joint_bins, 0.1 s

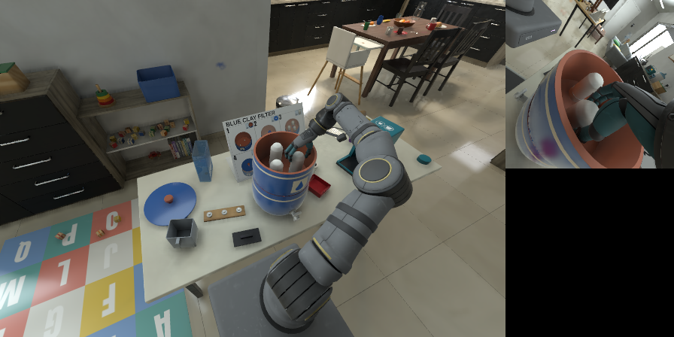R joints 81 56 66 69 -14 91 -103, 413 -250 262, 1 0 -100, 18 98 0, 51, tips 13 7 104, 18 71 105, 3 71 105. Torso joints 539. Base. Head -25 48. Camera 11 124 780, 61 -28 -74, -42 -91 0

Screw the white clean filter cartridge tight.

128 128 128 128 128 128 128 154 128 129 128 128 126 128 128 126 128 128 128 128 128 128 128
